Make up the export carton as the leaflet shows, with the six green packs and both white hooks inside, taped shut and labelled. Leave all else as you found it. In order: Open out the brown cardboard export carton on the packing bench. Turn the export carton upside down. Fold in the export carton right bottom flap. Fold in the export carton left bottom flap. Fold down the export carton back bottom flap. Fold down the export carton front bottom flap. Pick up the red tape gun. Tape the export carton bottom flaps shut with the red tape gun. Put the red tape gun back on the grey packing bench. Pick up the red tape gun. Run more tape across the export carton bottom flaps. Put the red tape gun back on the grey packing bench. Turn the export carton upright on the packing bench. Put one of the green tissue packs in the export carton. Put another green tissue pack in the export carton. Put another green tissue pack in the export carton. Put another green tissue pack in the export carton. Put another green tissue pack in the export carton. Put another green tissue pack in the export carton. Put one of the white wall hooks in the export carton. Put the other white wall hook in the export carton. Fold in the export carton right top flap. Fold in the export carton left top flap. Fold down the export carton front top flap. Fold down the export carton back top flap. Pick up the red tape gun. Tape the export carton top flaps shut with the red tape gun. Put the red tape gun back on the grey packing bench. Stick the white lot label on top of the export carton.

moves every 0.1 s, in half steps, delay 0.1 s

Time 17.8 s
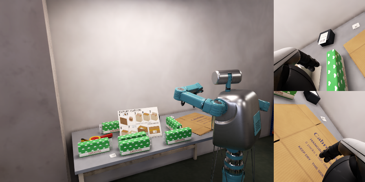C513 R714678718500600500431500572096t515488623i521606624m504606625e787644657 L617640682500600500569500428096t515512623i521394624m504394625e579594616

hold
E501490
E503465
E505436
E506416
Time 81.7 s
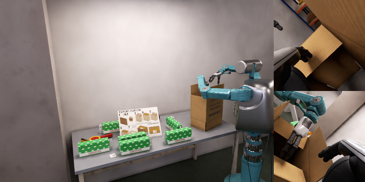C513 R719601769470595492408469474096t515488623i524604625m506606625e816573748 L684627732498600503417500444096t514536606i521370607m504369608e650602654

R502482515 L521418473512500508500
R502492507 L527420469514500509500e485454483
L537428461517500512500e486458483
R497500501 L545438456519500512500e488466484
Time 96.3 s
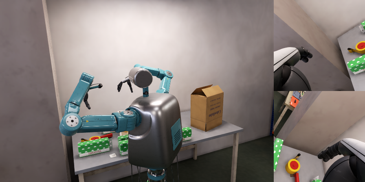C513 R464586638491600502402491519096t515488623i523601626m507606626e560562658 L401586533494600507563509423096t515536607i521370607m504369608e408586457

B534542507
B537546508
B540549509
B542551509
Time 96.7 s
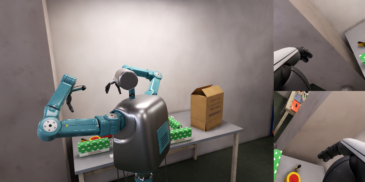C513 R438586628491600502402491517096t515488623i523601626m507606626e535562650 L378586522494600507565509424096t515536607i521370607m504369608e387586446

B542553509
B542553509
B542552509
B541551509
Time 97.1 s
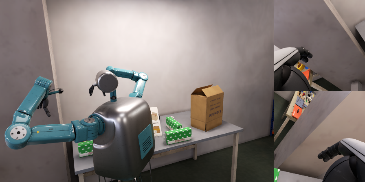C513 R407586615491600501401491514096t515488623i523601626m507606626e503562640 L350586507494600507567509426096t515536607i521370607m504369608e362586432

B540549509
B538546508
B534542507
B530538507
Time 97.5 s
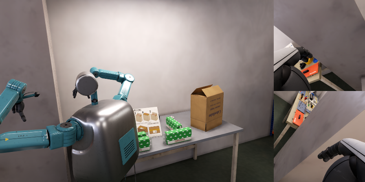C513 R379586603492600501401491512096t515488623i523601626m507606626e474562630 L324586493494600507569509428096t515536607i521370607m504369608e338586418

B526533506
B522527505
B517521504
B512514502
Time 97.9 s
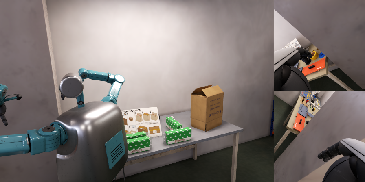C513 R361586594492600501401492510096t515488623i523601626m507606626e454562622 L308586483494600506570509429096t515536607i521370607m504369608e322586408

B507508501
hold
hold
hold
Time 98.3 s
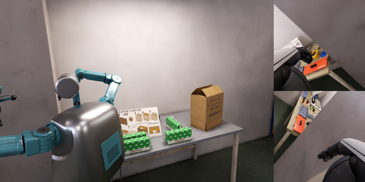C513 R357586592492600501401491509096t515488623i523601626m507606626e448562620 L305586482494600506570509429096t515536607i521370607m504369608e317586405

hold
hold
hold
hold
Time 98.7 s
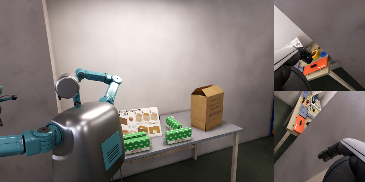C513 R358586592491600501401491509096t515488623i523601626m507606626e449562620 L305586482494600506570509429096t515536607i521370607m504369608e318586405

E499500
E489501
E469504
E442508
E414513
E388517
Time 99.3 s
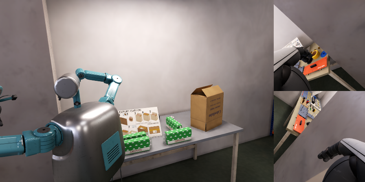C513 R358586592491600501401491509096t515488623i523601626m507606626e448562620 L305586482494600506570509429096t515536607i521370607m504369608e317586405

E366520
E349523
E338524
E333525
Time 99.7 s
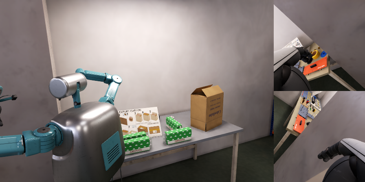C513 R358586592491600501401491509096t515488623i523601626m507606626e448562620 L305586482494600506570509429096t515536607i521370607m504369608e317586405

E336524
E345523
E360521
E380518
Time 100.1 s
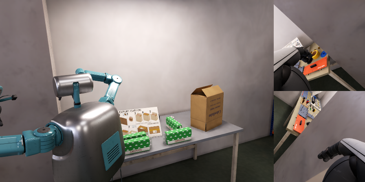C513 R358586592491600501401491509096t515488623i523601626m507606626e448562620 L305586482494600506570509429096t515536607i521370607m504369608e317586405

E405514
E435510
hold
hold
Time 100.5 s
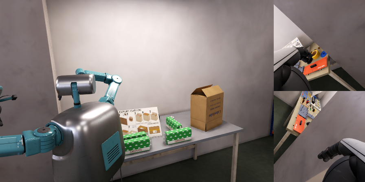C513 R358586592491600501401491509096t515488623i523601626m507606626e448562620 L305586482494600506570509429096t515536607i521370607m504369608e317586405

hold
hold
hold
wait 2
R505512510500504500500t500508502i501499500m500496500
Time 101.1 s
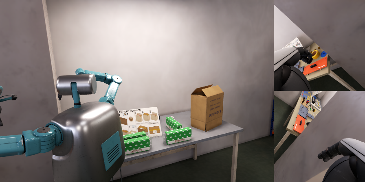C513 R358586592491600501401491509096t515488623i523601626m507606626e448562620 L305586482494600506570509429096t515536607i521370607m504369608e317586405

R511526521500508500500t500514502i501493500m500491500
R520544539498512500500t500515501i500492499m500489500
R527560553496516500500t500511500m500489500
R533572562496520498500t500509499i500493499m500488500
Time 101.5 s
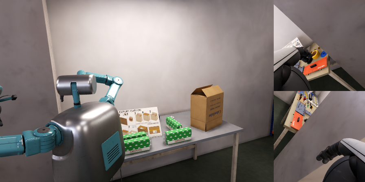C513 R360591597491600501401491515080t515501625i524593626m507598625e451568622 L305586482494600506570509429096t515536607i521370607m504369608e318586405

R534576566498522498500t500510500i500489500m500488500
R534578566498522498500t500505500i500489500m500489500
R536578566498524498500t500504500i500495500m500495500
R536578566498524498500t500499500i501500500m500499500
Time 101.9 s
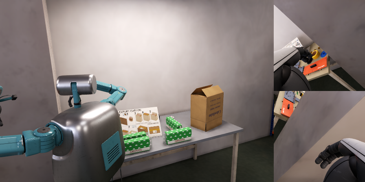C513 R367607611492600499405492530056t515511625i523582625m507583626e457591626 L305586482494600506570509429096t515536607i521370607m504369608e318586405

R536578568500522498500t500506499i500498500m500498499e517616481
R536578568500522498500t500501500i500498500m500498500e520602471
R536578568498524498500t500503500m500497500e522590463
R536576568498524498500t500499500m500499500
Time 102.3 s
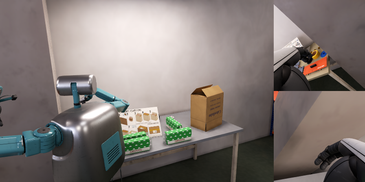C513 R374624625492600498411494546050t515515624i524580625m507580625e460617623 L305586482494600506570509429096t515536607i521370607m504369608e317586405

R536578568500522498500
R536580568500522498500
R536578568498524498500
R536578568498524498500
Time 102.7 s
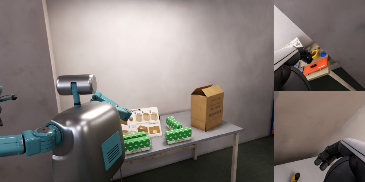C513 R382641640492600498420495560050t515514624i524579625m507579625e465633614 L305586482494600506570509429096t515536607i521370607m504369608e318586405

R536578568498522498500
R534578568498522500500
R534578568498522500500
R536576568500522498500
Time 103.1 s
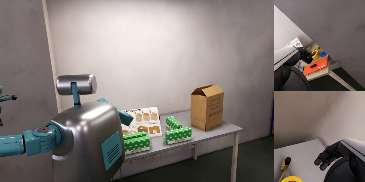C513 R389658654492600496432498573050t515514624i524579625m507579625e468640607 L305586482494600506570509429096t515536607i521370607m504369608e318586405

R534576566500522498500
R532572564500522500500
R529566558498520500500
R523550545498516500500e492504502
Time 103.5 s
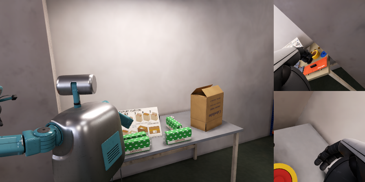C513 R396674668493600496444499583050t515514624i524579625m507579625e467644604 L305586482494600506570509429096t515536607i521370607m504369608e318586405

R516532531500510500500e496500504
R509516516502506500500
hold
hold
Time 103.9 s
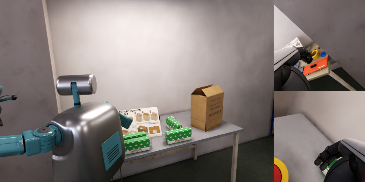C513 R400683676492600495451500587050t515514624i524579625m507579625e465644605 L305586482494600506570509429096t515536607i521370607m504369608e317586405

hold
R500512500
R500528500
R500550500
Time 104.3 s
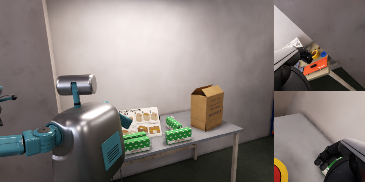C513 R400683675492600496452500588050t515514624i524579625m507579625e465645604 L305586482494600506570509429096t515536607i521370607m504369608e317586405

R502568498500502500500
R502574498
R502570500
R502562498
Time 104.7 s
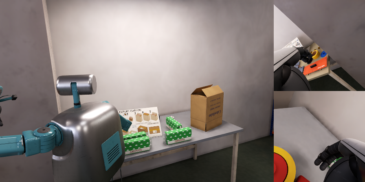C513 R400696675492600496453500588050t515514624i524579625m507579625e463649601 L305586482494600506570509429096t515536607i521370607m504369608e317586405

R500550498
R500534500
R500520500
R500510500
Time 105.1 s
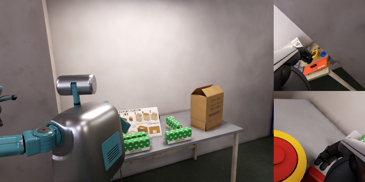C513 R400707675492600496453500588050t515514624i524579625m507579625e461652600 L305586482494600506570509429096t515536607i521370607m504369608e317586405

hold
hold
hold
Rt500505500i500495500m500495500
hold
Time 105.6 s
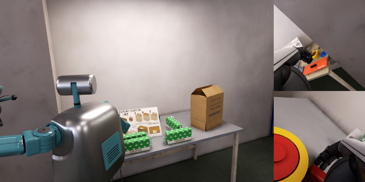C513 R400709675492600496453500588050t515514624i524579625m507579625e460652599 L305586482494600506570509429096t515536607i521370607m504369608e317586405

Rt500505500i500495500m500495500
Rt500504500i500495500m500495500
Rt500504500i500495500m500495500
Ri500495500m500495500
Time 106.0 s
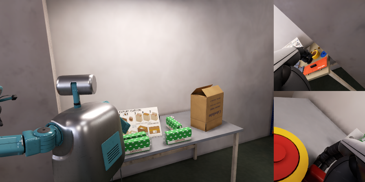C513 R400709675492600496453500588037t516520624i524572625m506572625e460652599 L305586482494600506570509429096t515536607i521370607m504369608e317586405

Rt499504500i500495500m500495500
Rt499504500i500495500m500495500
Rt500504500i500495500m500495500
Rt500504500i500495500m500495500
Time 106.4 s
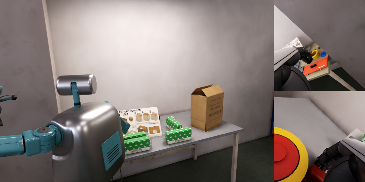C513 R400709675492600496453500588026t515524624i524566626m506565625e460652599 L305586482494600506570509429096t515536607i521370607m504369608e317586405

Rt500504500i500495500m500495500
Rt500504500i500494500m500501500
Rt500501500i500499500m500499500
Rt501509498i499495498m500495498
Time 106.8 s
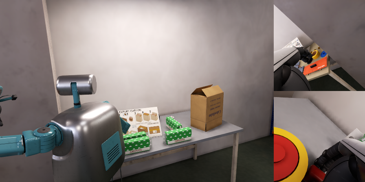C513 R400709675492600496453500588020t515527625i524561626m507563625e460652599 L305586482494600506570509429096t515536607i521370607m504369608e317586405

Rt502519494i498491496m499490496
Rt502525491i498488495m499488495
hold
Ri498487496
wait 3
R498492500502500496500
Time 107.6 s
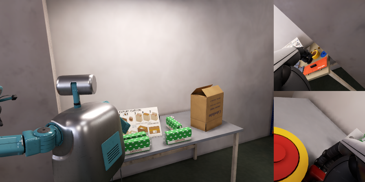C513 R400709675492600496453500588016t515529624i524560626m506561625e460652599 L305586482494600506570509429096t515536607i521370607m504369608e317586405

R496480498505500490500
R494464498509500481500
R492452496513500473500
R490444495516500469500
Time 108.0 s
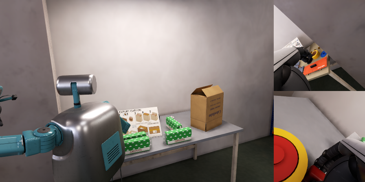C513 R400705675500600500453500588016t515529624i524560626m506560625e460652600 L305586482494600506570509429096t515536607i521370607m504369608e317586405

R490442495516500467500
R488444495516498467500
R486446495516498467500
R485450491516496469500
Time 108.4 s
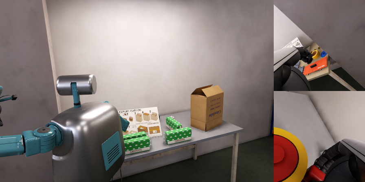C513 R399693674523597513452500588016t515529624i524560626m506560625e459649604 L305586482494600506570509429096t515536607i521370607m504369608e317586405

R485452491516494469500
R485456491516494467500
R486460493516494467500
R485464491518492469500
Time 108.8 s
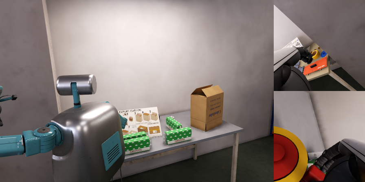C513 R396683673544586526449499586016t516529624i524560626m506560625e454646610 L305586482494600506570509429096t515536607i521370607m504369608e317586405

R485466491518490471500
R483470489518490471500
R483470489518490471500
R485466489519486473500
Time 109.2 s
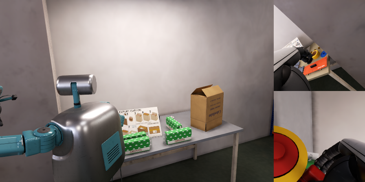C513 R394675672559570541443499582016t517528624i524560626m506559625e450644613 L305586482494600506570509429096t515536607i521370607m504369608e317586405

R487458491517484475500t499525491m500491496
R487448491517482477500
R487438489519478479500
R487434489517478479500
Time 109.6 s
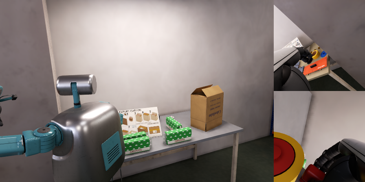C513 R391666670564551557434499575016t517529624i524560626m507559624e448641616 L305586482494600506570509429096t515536607i521370607m504369608e317586405

R489428491517480481500e511458521
R492416492515482485500
R494406494513484489500
R494400494511488489500
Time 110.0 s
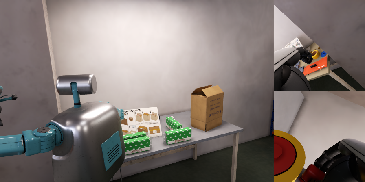C513 R389649669560533573423500564016t517529624i524560626m507559624e450632620 L305586482494600506570509429096t515536607i521370607m504369608e318585405

R494394494512488491500t497525491i498487495m499492497
R496394494510488491500
R496394494510488491500
R491398490510486493500
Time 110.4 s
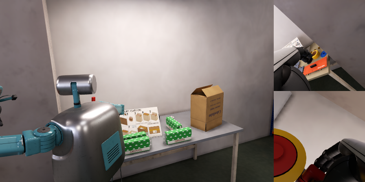C513 R387627668554523581417500556016t516529624i524560626m507560625e452621625 L305586482494600506570509429096t515536607i521370607m504369608e318586405

R485402487508480496500e509442512
R479410481506474498500
R474418473502468498500
R470424470500464498500
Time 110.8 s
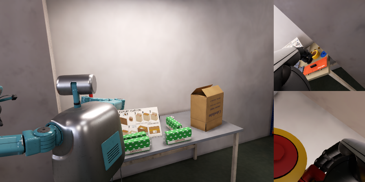C513 R384606665542516589410500543016t516529624i524560626m507560625e453610627 L305586482494600506570509429096t515536607i521370607m504369608e318585405

R468424470500464500500
R466424472500464500500
R468422472502464500500
R468422470502464500500
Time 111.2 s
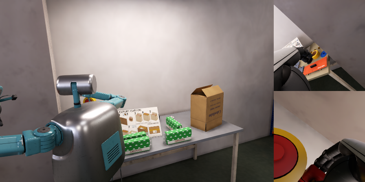C513 R376590659517516597401500517016t516529624i524560626m507560625e455605627 L305586482494600506570509429096t515536607i521370607m504369608e318585405

R468422470500464500500
R468422472500462500500
R469424474500462502500
R469424474500464502500
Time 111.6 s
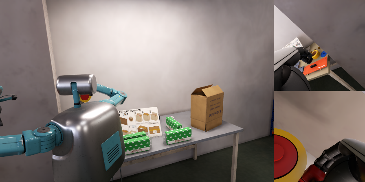C513 R368573653490516598401500490016t516529624i524560626m507560625e457596627 L305586482494600506570509429096t515536607i521370607m504369608e318585405

R469424474500464500500
R469422474500462500500
R469424474500462500500
R471428478502464500500
